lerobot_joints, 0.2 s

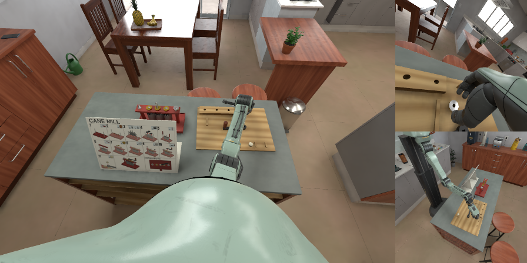R joints 9 34 65 -8 -62 13, 795 -124 64, 0 0 -100, 93 -36 0, 42, tips 19 25 149, 31 86 150, 8 87 150, -13 48 80. Torso joints 740. Base. Head 11 56. Camera 100 13 848, 55 11 -83, 19 -98 0
{"j1.pos": 9.4, "j2.pos": 33.8, "j3.pos": 65.1, "j4.pos": -7.8, "j5.pos": -62.5, "j6.pos": 13.1, "grip.pos": 37, "thumb_x.pos": 19.2, "thumb_y.pos": 25.4, "thumb_z.pos": 148.9, "index_x.pos": 31.1, "index_y.pos": 86.4, "index_z.pos": 150.2, "middle_x.pos": 8.3, "middle_y.pos": 86.8, "middle_z.pos": 149.8, "ring_x.pos": -13.4, "ring_y.pos": 48.2, "ring_z.pos": 79.7, "t1.pos": 740.2, "forward.pos": 0.0, "left.pos": 0.0, "turn_left.pos": 0.0, "pan.pos": 10.9, "tilt.pos": 55.9}

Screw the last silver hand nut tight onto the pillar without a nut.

{"j1.pos": 9.4, "j2.pos": 33.8, "j3.pos": 62.7, "j4.pos": -8.0, "j5.pos": -60.2, "j6.pos": 13.4, "grip.pos": 37, "thumb_x.pos": 19.4, "thumb_y.pos": 25.4, "thumb_z.pos": 148.9, "index_x.pos": 31.0, "index_y.pos": 85.6, "index_z.pos": 150.1, "middle_x.pos": 8.2, "middle_y.pos": 86.9, "middle_z.pos": 149.7, "ring_x.pos": -13.4, "ring_y.pos": 48.2, "ring_z.pos": 79.8, "t1.pos": 740.1, "forward.pos": 0.1, "left.pos": 0.0, "turn_left.pos": 0.0, "pan.pos": 10.9, "tilt.pos": 55.9}
